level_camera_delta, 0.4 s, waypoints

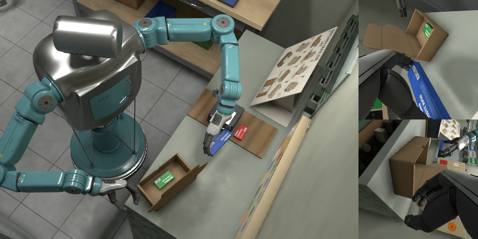R -83 1272 314, 54 59 -60, 78 -7 63, 30, tips 15 24 124, 21 69 126, 4 69 125. L 252 1243 567, 31 91 -27, 67 -1 74, 96, tips 16 24 116, 21 -117 118, 4 -116 120. Base. Camera 2209, 7 88 47, 100 -8 0

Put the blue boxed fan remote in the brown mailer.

R500500500500500500501t500500500i500500500m500500500 L414505447499509501500t499498501i500507503m500504501 B500500500
